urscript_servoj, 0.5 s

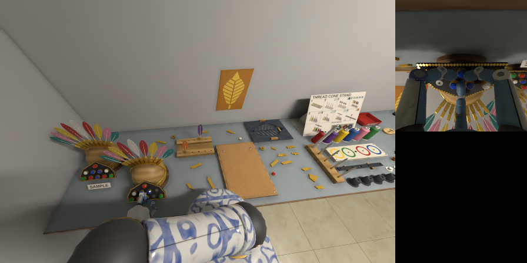R joints -100 44 -6 122 -73 50 101, 231 375 902, 78 0 -62, 31 86 40, 14, tips 0 -17 132, 12 7 131, -12 7 131. Torso joints 586. Base. Camera 18 143 1609, 67 -7 -74, -11 -99 0
servoj([-1.7375, 0.7702, -0.1092, 2.1267, -1.2659, 0.8757, 1.7677])
rq_move(230)
set_thumb([0.000, -0.017, 0.132])
set_index([0.012, 0.007, 0.131])
set_middle([-0.012, 0.007, 0.131])
set_torso([0.586])
set_base([0.000, 0.000, 0.0000])

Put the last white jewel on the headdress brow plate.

servoj([-1.5330, 0.4647, -0.0956, 2.3590, -1.2409, 0.6130, 1.5495])
rq_move(198)
set_thumb([0.000, -0.024, 0.133])
set_index([0.020, 0.012, 0.133])
set_middle([-0.021, 0.011, 0.133])
set_base([0.000, 0.000, 0.0003])
